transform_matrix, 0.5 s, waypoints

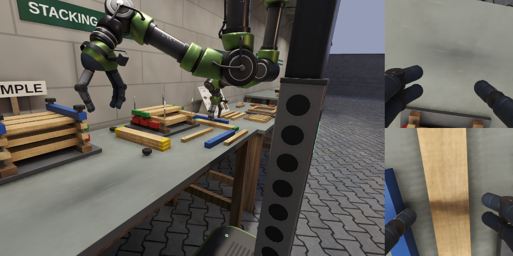R 405 -374 62, 0 0 -100, 4 100 0, 72, tips 0 -45 145, 12 44 147, -12 44 147. L 296 476 257, 0 0 -100, -8 100 0, 57, tips 0 37 145, 12 -37 147, -12 -36 147. Base. Camera -194 780 354, 54 -80 -28, -82 -57 4
right matrix: -0.999 0.040 -0.001 0.405 0.040 0.999 0.002 -0.374 0.001 0.002 -1.000 0.062; gripper: 0.072; thumb: 0.000 -0.045 0.145; index: 0.012 0.044 0.147; middle: -0.012 0.044 0.147
left matrix: -0.997 -0.081 0.000 0.296 -0.081 0.997 -0.001 0.476 0.000 -0.001 -1.000 0.257; gripper: 0.057; thumb: 0.000 0.037 0.145; index: 0.012 -0.037 0.147; middle: -0.012 -0.036 0.147
base: 0.000 0.000 0.000

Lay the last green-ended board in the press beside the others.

right matrix: -0.999 0.038 0.001 0.405 0.038 0.999 0.000 -0.373 -0.001 0.000 -1.000 0.042; gripper: 0.073; index: 0.012 0.045 0.147; middle: -0.012 0.045 0.147
left matrix: -0.997 -0.081 0.000 0.295 -0.081 0.997 -0.001 0.476 0.000 -0.001 -1.000 0.257; gripper: 0.056; index: 0.012 -0.036 0.147; middle: -0.012 -0.036 0.146
